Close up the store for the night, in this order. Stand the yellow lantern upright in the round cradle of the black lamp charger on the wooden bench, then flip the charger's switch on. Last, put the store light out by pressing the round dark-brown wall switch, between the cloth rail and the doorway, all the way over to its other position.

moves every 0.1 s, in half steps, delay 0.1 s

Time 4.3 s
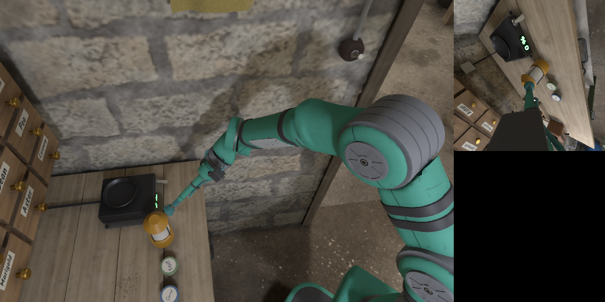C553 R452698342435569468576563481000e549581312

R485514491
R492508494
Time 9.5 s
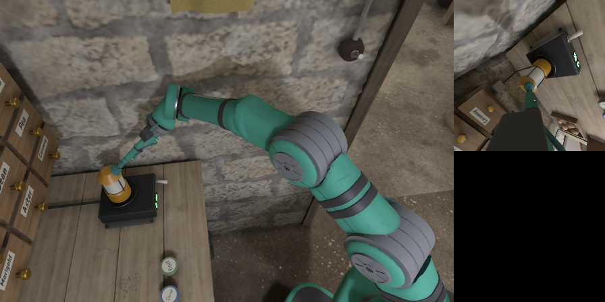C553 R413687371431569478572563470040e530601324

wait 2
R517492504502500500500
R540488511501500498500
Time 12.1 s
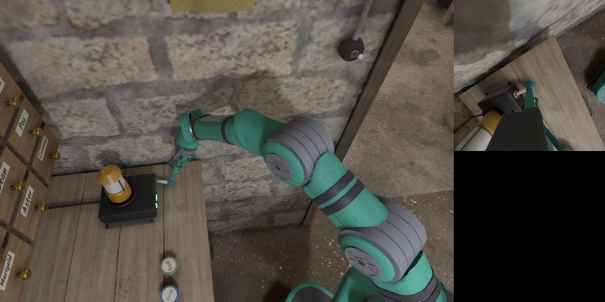C553 R444731387463593495591535477040e529610331

R498462500
R498460500
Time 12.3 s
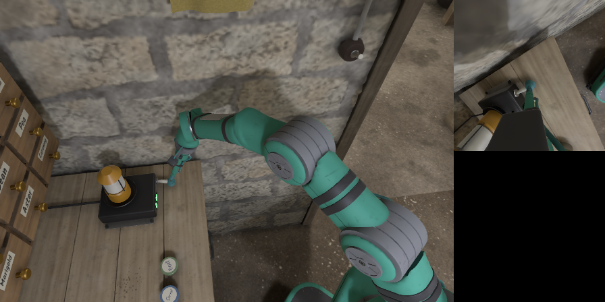C553 R444728387463593495591535477040e530608330

R507470502
R519488502
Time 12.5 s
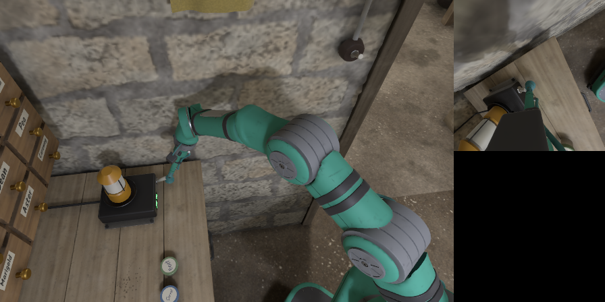C553 R445725387463593495591535477040e530607329

R517492502
R508494500
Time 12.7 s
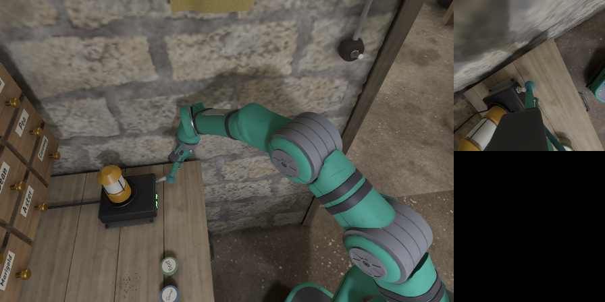C553 R446725388463593495591536477040e531606329

R504498499
hold
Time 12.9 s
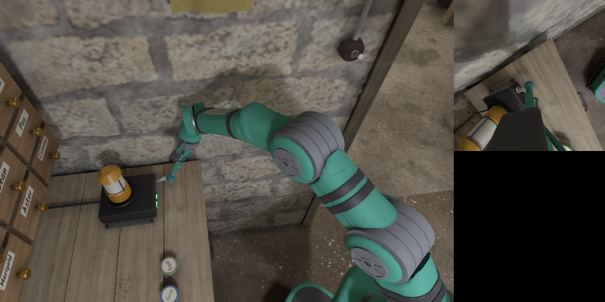C553 R447725388463593495591535477040e531605329

hold
hold
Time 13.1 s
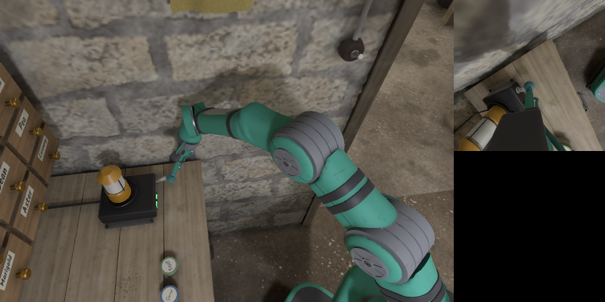C553 R447725388463593495591535477040e531605329

R525490500
R549478500502500500500
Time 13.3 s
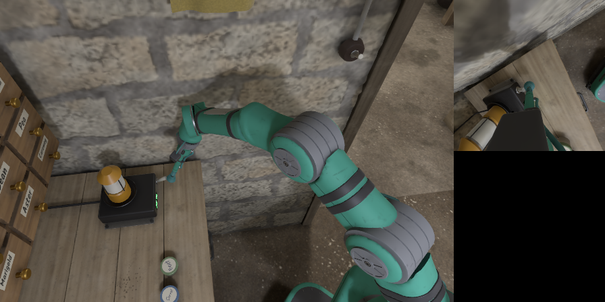C553 R448724388463593495591535477040e533604329

R570460499503500497500
R580448499505500497500
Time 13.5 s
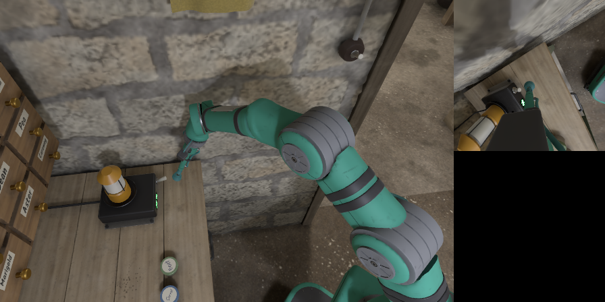C553 R458719388463593497591535478040e537599327

R582436500507502494500
R580428499508502492500
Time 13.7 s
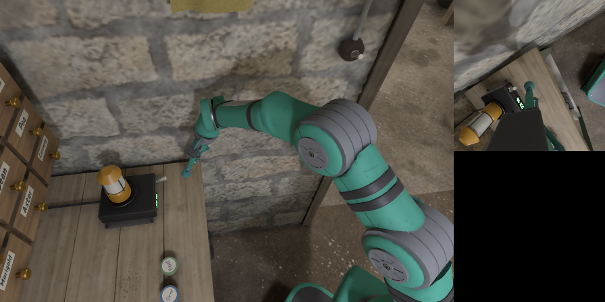C553 R467712388465594501591535478040e543591324

R576422500510502491500
R576422500512502491500
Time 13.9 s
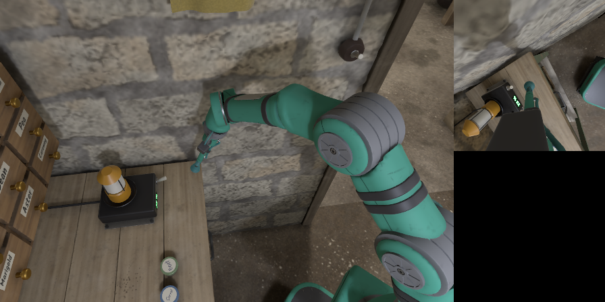C553 R473706388467594504592533479040e549584319

R574422500512502489500
R574422500510502489500
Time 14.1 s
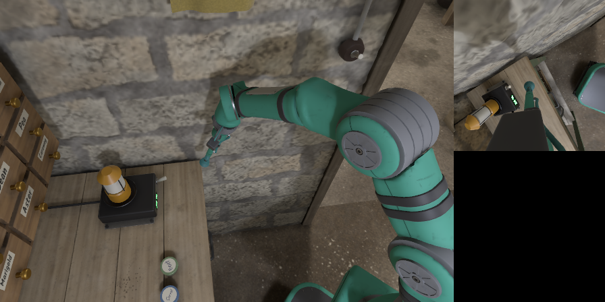C553 R481697388470595509593532480040e554578313

R574424498510502491500
R576424500510502491500
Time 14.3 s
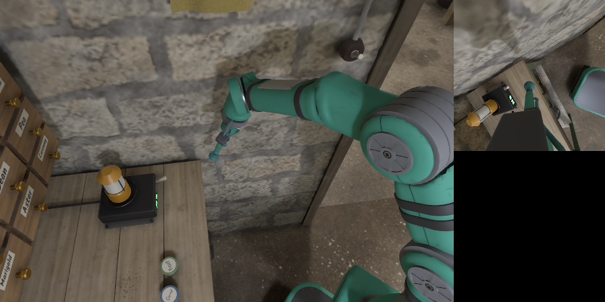C553 R489689388472595513593530480040e560573308

R576422500510502489500
R574422500510502489500
